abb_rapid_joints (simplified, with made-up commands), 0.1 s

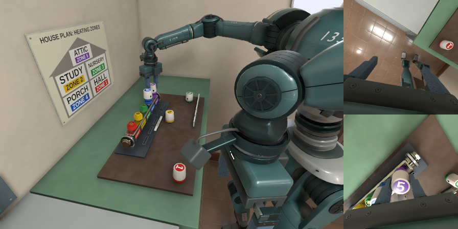R joints 93 56 -107 72 -84 77 -118, 529 -414 137, 0 0 -100, -72 -70 0, 41. L joints -32 130 28 123 -67 64 -132, 370 270 236, 0 0 -100, 0 -100 0, 110. Torso joints 490. Base. Camera 488 437 520, -6 -84 -54, -100 7 0
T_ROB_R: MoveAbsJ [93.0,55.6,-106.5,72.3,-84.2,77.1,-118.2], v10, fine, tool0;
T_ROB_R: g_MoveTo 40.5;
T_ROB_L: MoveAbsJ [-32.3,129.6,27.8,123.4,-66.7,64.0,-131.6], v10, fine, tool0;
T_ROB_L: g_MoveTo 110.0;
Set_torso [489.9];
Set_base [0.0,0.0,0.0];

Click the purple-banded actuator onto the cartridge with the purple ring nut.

T_ROB_R: MoveAbsJ [92.9,55.6,-106.3,72.0,-83.7,77.1,-118.7], v20, fine, tool0;
T_ROB_R: g_MoveTo 53.5;
T_ROB_L: MoveAbsJ [-32.4,129.6,27.8,123.4,-66.7,64.0,-131.6], v10, fine, tool0;
Set_base [-0.1,-0.1,0.0];
